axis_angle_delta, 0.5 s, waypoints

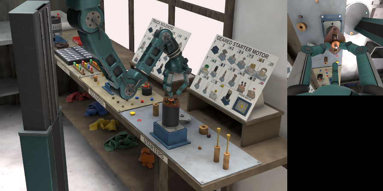R 400 213 234, -10 -6 -99, -99 -2 10, 54, tips 0 -22 153, 18 10 153, -54 31 153. Base. Camera 374 -1474 951, -6 91 -40, 100 6 0

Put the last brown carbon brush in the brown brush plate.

position: -9.0 16.2 4.1; rotation: 0.10 0.07 0.99 33.1; gripper: 5.4; index: 0.0 0.0 0.0; middle: -0.1 0.0 0.0
